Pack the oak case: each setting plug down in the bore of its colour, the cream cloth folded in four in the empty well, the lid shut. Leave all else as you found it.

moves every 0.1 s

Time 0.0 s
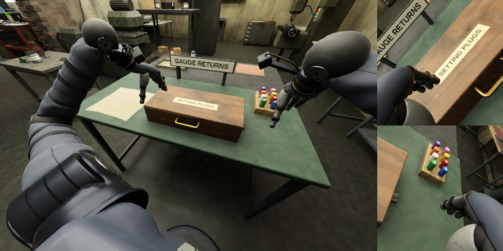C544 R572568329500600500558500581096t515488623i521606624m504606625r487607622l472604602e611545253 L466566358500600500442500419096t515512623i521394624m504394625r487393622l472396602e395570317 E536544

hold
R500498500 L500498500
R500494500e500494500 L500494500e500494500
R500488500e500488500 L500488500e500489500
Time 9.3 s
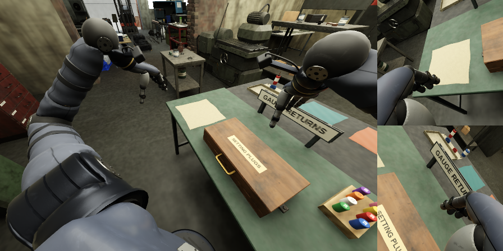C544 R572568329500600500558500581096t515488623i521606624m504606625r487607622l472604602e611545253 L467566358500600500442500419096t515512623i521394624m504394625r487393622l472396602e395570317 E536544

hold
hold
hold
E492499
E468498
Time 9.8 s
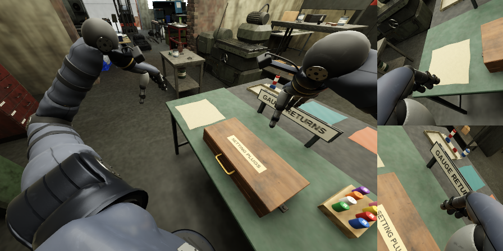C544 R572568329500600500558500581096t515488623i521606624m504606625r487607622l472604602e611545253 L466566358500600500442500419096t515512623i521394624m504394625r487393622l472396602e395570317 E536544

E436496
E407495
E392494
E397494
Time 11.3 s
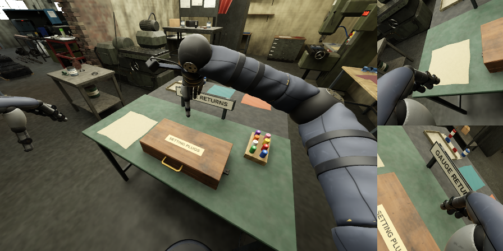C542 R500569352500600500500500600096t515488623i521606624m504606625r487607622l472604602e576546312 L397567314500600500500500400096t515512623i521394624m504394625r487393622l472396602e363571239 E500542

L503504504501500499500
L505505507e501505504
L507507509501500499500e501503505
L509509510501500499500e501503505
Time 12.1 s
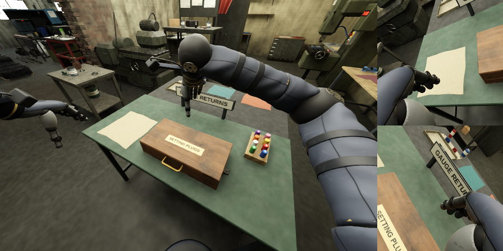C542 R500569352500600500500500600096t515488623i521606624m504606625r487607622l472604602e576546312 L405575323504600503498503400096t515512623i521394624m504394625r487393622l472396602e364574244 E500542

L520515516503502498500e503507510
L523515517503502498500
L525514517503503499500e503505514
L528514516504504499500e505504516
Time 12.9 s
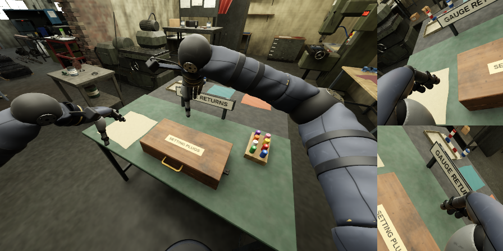C542 R500569352500600500500500600096t515488623i521606624m504606625r487607622l472604602e576546312 L431589337509599511485512402096t515512623i521394624m504394625r487393622l472396602e368577257 E500542

L534514508504507500500e504497515
L534514506503507499500e504495515
L533514504503507499500e505495515
L531513502503507500500e504493514
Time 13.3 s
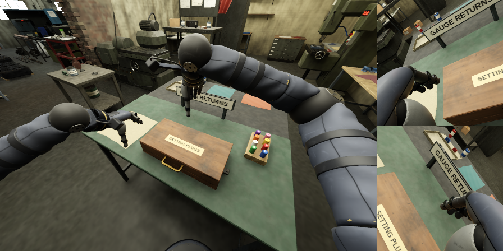C542 R500569352500600500500500600096t515488623i521606624m504606625r487607622l472604602e576546312 L443594339510598514476516404096t515512623i521394624m504394625r487393622l472396602e370575264 E500542

L529513500503507501500e503491513
L527512498503507501500e505493513
L524512496502507501500e504493511
L522512496502507501500e503492510
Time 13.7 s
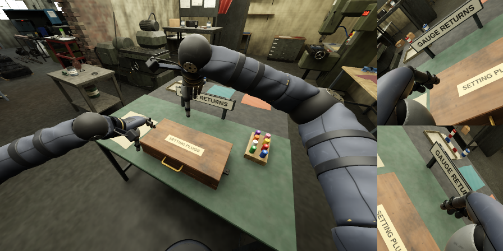C542 R500569352500600500500500600096t515488623i521606624m504606625r487607622l472604602e576546312 L455600339510598517466519408096t515512623i521394624m504394625r487393622l472396602e372572270 E500542

L519511496502507500500e503492508
L516510495501506501500e503493508
L513508495501505501500e503493507
L511507495501504501500e501494505
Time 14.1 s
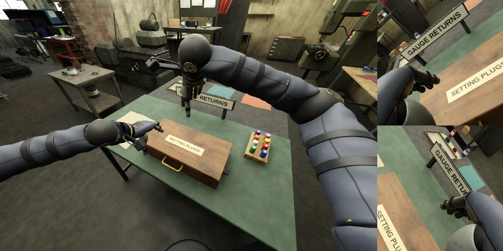C542 R500569352500600500500500600096t515488623i521606624m504606625r487607622l472604602e576546312 L463605337510598518456521412096t515512623i521394624m504394625r487393622l472396602e373569274 E500542

L508506496500504501500e501494504
L506505497500503501500e500495503
L504504498e500497502
L503502498500501500500e500499501
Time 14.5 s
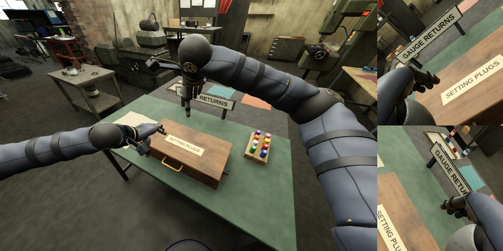C542 R500569352500600500500500600096t515488623i521606624m504606625r487607622l472604602e576546312 L466607336510598518453521414096t515512623i521394624m504394625r487393622l472396602e374566275 E500542

Le499498500
hold
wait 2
R500500500500500501500
R498502499499500503500
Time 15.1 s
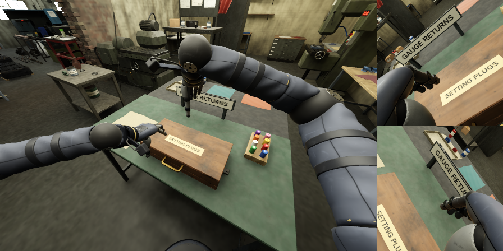C542 R500569352500600500500500600096t515488623i521606624m504606625r487607622l472604602e576546312 L466607336510598518453520414096t515512623i521394624m504394625r487393622l472396602e374566276 E500542

R495504497497501505500e501502500
R492505496495501509500e504500499
R489506494493501512500e508501498
R487507492490502515500e509503498
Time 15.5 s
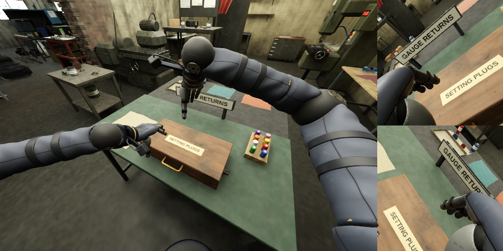C542 R496571350487599493501507600096t515488623i521606624m504606625r487607622l472604602e578547312 L466607336510598518453520414096t515512623i521394624m504394625r487393622l472396602e374566276 E500542

R485506490488504519500e509504498
R483504489485506522500e512505497
R481502487482507525500e512507497
R480497486480509527500e515509496
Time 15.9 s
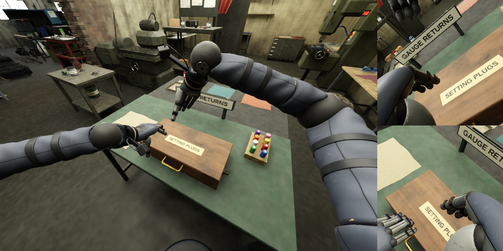C542 R487572344455586474503530595096t515488623i521606624m504606625r487607622l472604602e582549311 L466607336510598518453520414096t515512623i521394624m504394625r487393622l472396602e374566276 E500542

R480491487476512529500e514509496
R481485488472514531500e515507495
R484479492468516533500e519509493
R489471497465519535500e520509492
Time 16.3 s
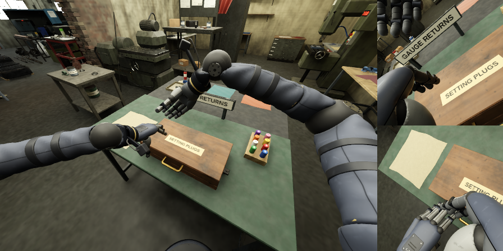C542 R477565338417541461498567574096t515488623i521606624m504606625r487607622l472604602e589553309 L466607336510598518453520414096t515512623i521394624m504394625r487393622l472396602e374566276 E500542

R495465505461521535500e520510491
R502463514457522536500e519509490
R511462525453523537500e519510490 Le500501500
R521463535450524537500e520511489
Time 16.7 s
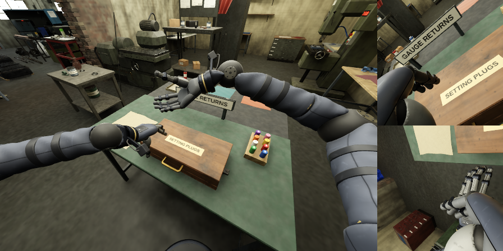C542 R477546345405472490470592525096t515488623i521606624m504606625r487607622l472604602e597557305 L466607336510598518453521414096t515512623i521394624m504394625r487393622l472396602e374566276 E500542

R532469545448525538500e520511488
R544478552447525539500e520509487
R555490557447525540500e520509486
R564504558447526541500
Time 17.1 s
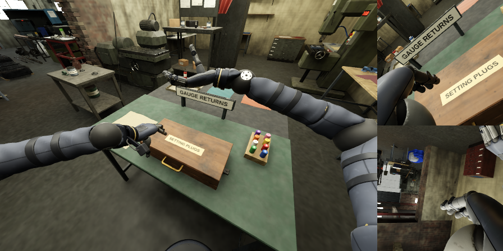C542 R496535370442444559422559479096t515488623i521606624m504606625r487607622l472604602e606560299 L466607336510598518453520414096t515512623i521394624m504394625r487393622l472396602e374566276 E500542

R571518556447527542500
R577532549449527542500
R581542540452528541500
R582549528456529539500
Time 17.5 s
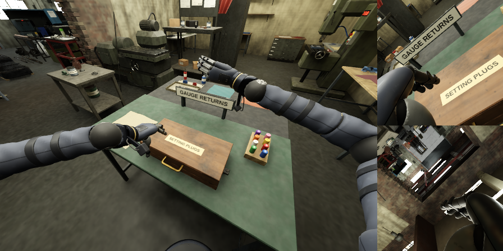C542 R532549394500492600401488499096t515488623i521606624m504606625r487607622l472604602e614563292 L466607336510598518453520414096t515512623i521394624m504394625r487393622l472396602e374566276 E500542

R581552516461529536500e519501480
R578553505464529533500e518498480
R572550494467529531500e516498481
R565547486470528528500e515497481
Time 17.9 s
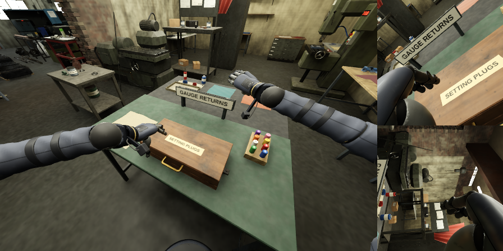C542 R567575396529554579429456555096t515488623i521606624m504606625r487607622l472604602e622564283 L466607336510598518453520414096t515512623i521394624m504394625r487393622l472396602e374566276 E500542

R557542480474526525500e514496481
R550537475476524523500
R543533472478523521500
R536528471480521519500
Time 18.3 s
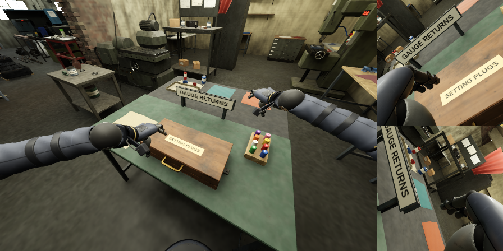C542 R589593384525587541472465590096t515488623i521606624m504606625r487607622l472604602e628563275 L466607336510598518453520414096t515512623i521394624m504394625r487393622l472396602e374566276 E500542

R529524471482519517500
R523521472484517514500e507497487
R518517475486515512500e506494489
R514513478488512511500
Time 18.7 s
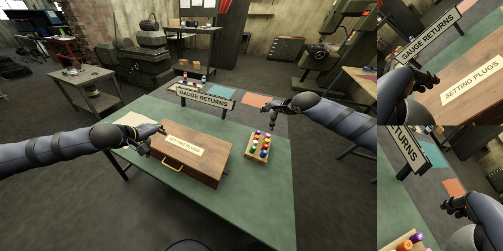C542 R600603371510599513504486599096t515488623i521606624m504606625r487607622l472604602e631562268 L466607336510598518453520414096t515512623i521394624m504394625r487393622l472396602e374566276 E500542

R510510481490510509500
R507507485493508506500
R505505490495505504500
R503502495497502502500
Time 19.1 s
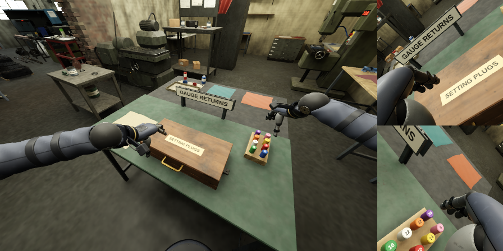C542 R603607364501600501517499599096t515488623i521606624m504606625r487607622l472604602e632561265 L466607336510598518453520414096t515512623i521394624m504394625r487393622l472396602e374566276 E500542

R501501498
hold
R499500500500500500500
hold
R500499500
Rr500499500
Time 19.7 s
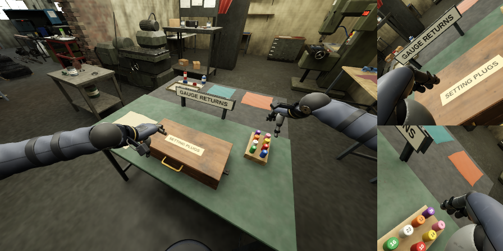C542 R603607363500600500517500599096t515488623i521606624m504606625r487607622l472604602e633561265 L466607336510598518453520414096t515512623i521394624m504394625r487393622l472396602e374566276 E500542

Ri501500500m501500500r500480501l501492504
Ri502500500m502500500r501448487l503463506
Ri502500500r502438457l507439486
Rr502460448l506448460
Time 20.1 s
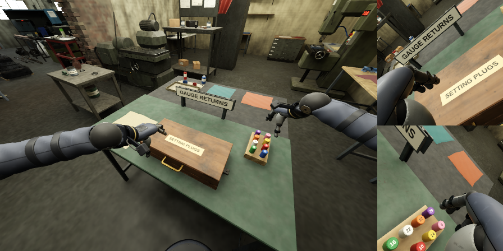C542 R603607363500600500517500599096t515488623i523606624m506606625r489544592l477550599e633561265 L466607336510598518453520414096t515512623i521394624m504394625r487393622l472396602e374566276 E500542

Rr502488463l504475456
Rr501499488l500497472
Rr500500498l500500492
R502502502t500504501i500493501m500496500r500500497l500501496 L501502499t500496501i500504501m500504500r500504500l500503502
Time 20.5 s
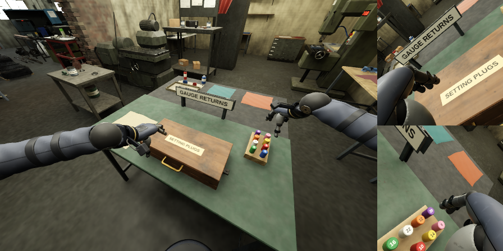C542 R603607363500600500517500599096t515488623i523606624m506606625r490540570l478539562e633561265 L466607336510598518453520414096t515512623i521394624m504394625r487393622l472396602e374566276 E500542

R511512512500499500500t500512501i500485501m500488500 L505510497t500489501i500512501m500512500r500512500l500509505
R521523523500497500500i501486501m500488500 L511519495t500489501i500514501m500512500r500512500
R528530529500496500500t500513500i501489500m500488500 L517529494t500488500i500511500m500512500r500512500l501509504
R530532531500496500500t500512500i500489500m500488500 L520535493t500488500i500511500m500512500r500512500l501510503
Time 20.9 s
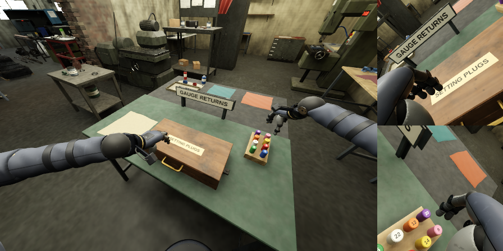C542 R613617373500600500513500599071t515503624i524587626m506591625r490540567l478539560e630564270 L471617333510598518453520414072t515497624i521411626m504409625r488409622l472407608e377571278 E500542

R531533531500496500500t500513500i500489500m500488500 L518538492t500488500i500511500m500512500r500512500l500510502
R530532530500496500500t500513500i500489500m500488500 L514539493t500488500i500511500m500512500r500512500l500512501
R527531528501496500500t500511500i500495500m500489500 L509537494501500499500t500489500i500512500m500512500r500512500l500512500e509520502
R525532526501496499500t500503500i500496500m501495500 L506535496t500490500i500505500m500505500r500505500l500504500
